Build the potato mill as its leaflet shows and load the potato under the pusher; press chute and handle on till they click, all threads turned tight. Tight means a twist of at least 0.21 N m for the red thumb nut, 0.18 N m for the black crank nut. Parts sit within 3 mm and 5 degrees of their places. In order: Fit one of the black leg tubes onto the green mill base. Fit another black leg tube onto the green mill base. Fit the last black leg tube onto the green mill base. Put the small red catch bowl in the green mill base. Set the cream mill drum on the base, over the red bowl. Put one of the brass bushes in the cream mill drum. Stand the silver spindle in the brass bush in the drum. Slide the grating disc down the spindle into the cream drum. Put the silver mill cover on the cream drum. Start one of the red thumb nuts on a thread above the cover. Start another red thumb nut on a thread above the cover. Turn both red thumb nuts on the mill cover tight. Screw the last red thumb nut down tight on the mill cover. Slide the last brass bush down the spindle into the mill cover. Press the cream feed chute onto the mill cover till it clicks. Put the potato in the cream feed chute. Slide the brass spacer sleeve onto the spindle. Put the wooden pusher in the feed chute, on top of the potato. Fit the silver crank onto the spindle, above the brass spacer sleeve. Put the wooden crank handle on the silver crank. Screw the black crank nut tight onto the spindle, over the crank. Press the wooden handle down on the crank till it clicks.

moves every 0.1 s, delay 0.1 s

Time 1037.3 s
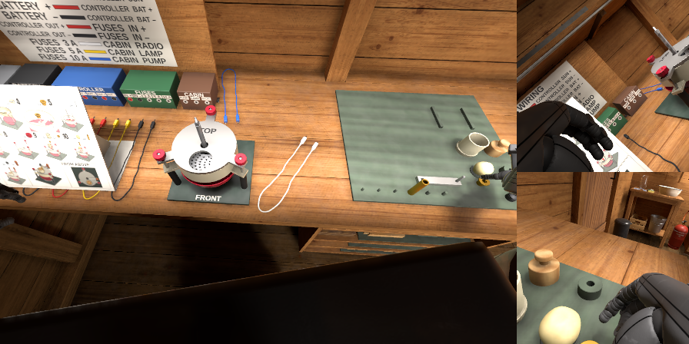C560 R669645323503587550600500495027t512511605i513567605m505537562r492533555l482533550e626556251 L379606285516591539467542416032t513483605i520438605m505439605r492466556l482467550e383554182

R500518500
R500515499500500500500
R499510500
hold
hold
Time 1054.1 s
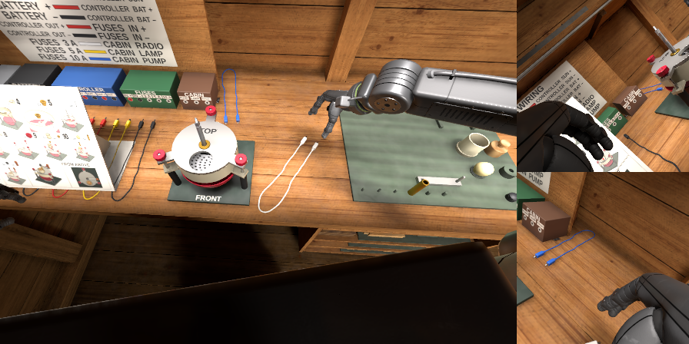C560 R544612346474596492482504598070t512497604i519579607m505581605r492534556l482533550e617554280 L379606285516591539467542416032t513483605i520438605m505439605r492466556l482467550e383554182

R570515507501509493500
R570516507501508493500
R570517507501507493500
R569519507501507494500
R563520506501506495500
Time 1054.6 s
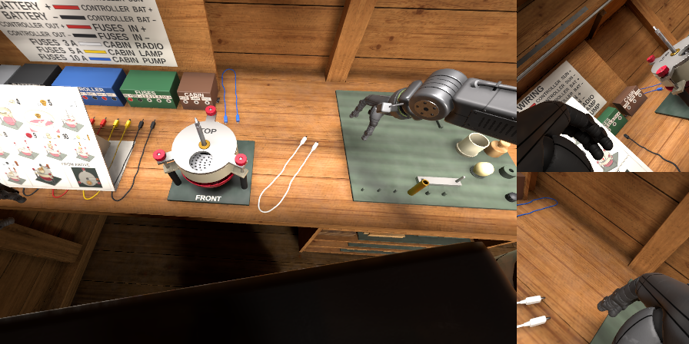C560 R573620350482598495493504600070t512497604i519579607m505581605r492534556l482533550e622555268 L379606285516591539467542416032t513483605i520438605m505439605r492466556l482467550e383554182

R555521505
R541519504
R528516502500501498500
R515511501
hold
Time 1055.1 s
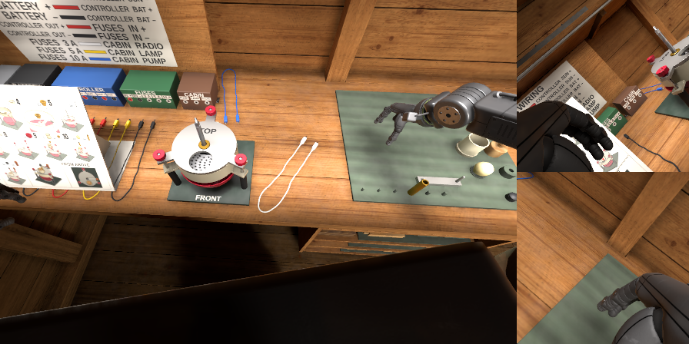C560 R589627352485599496497504600070t512497604i519579607m505581605r492534556l482533550e623555265 L379606285516591539467542416032t513483605i520438605m505439605r492466556l482467550e383554182

hold
hold
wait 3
R499499499
R498499499
hold
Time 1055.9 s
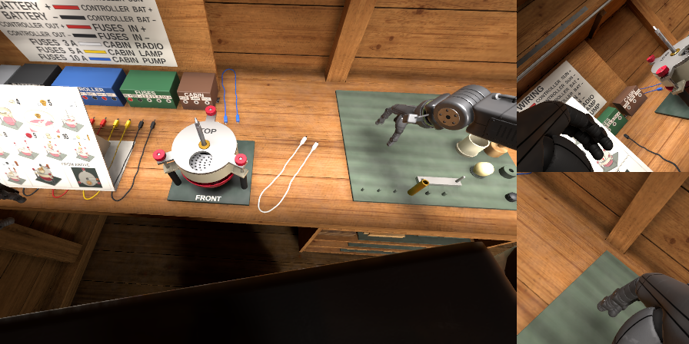C560 R590628352485599496497504600070t512497604i519579607m505581605r492534556l482533550e623556266 L379606285516591539467542416032t513483605i520438605m505439605r492466556l482467550e383554182

hold
R500500499
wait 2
B499496500
B497485500
B495470499
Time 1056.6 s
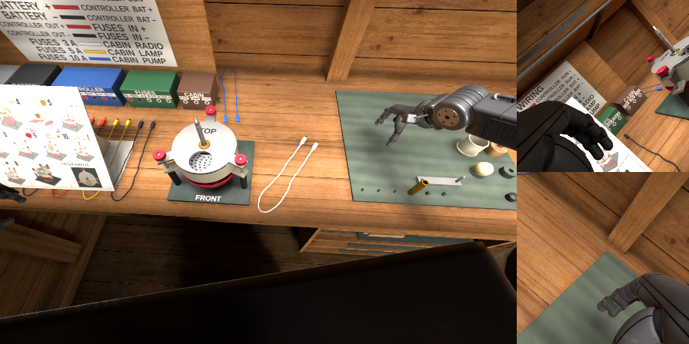C560 R590628352486599496497504600070t512497604i519579607m505581605r492534556l482533550e626556266 L380607285516591539467542416032t513483605i520438605m505439605r492466556l482467550e385554182

B492457499
B491451499
B491452499
B492459499
B495472499
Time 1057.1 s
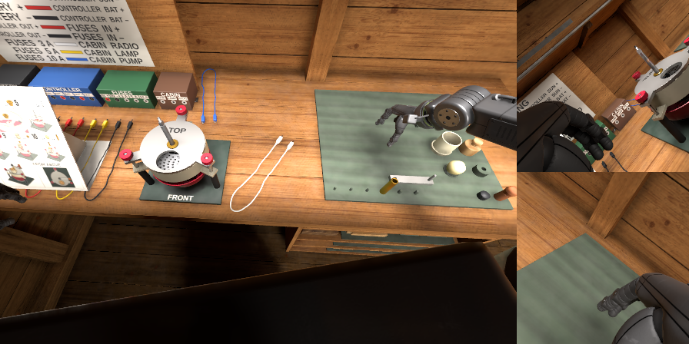C560 R589628352485599496497504600070t512497604i519579607m505581605r492534556l482533550e621556266 L379606285515591539466542416032t513483605i520438605m505439605r492466556l482467550e381554182

B498488500
hold
hold
hold
hold
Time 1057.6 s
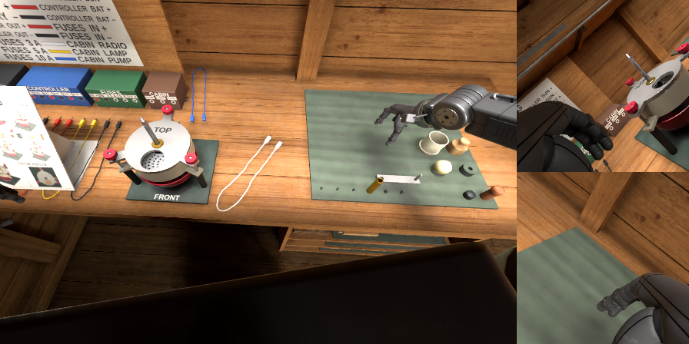C560 R590627352486599496497504600070t512497604i519579607m505581605r492534556l482533550e624556266 L379607285516591539467542416032t513483605i520438605m505439605r492466556l482467550e384554182

hold
hold
hold
hold
R509498500
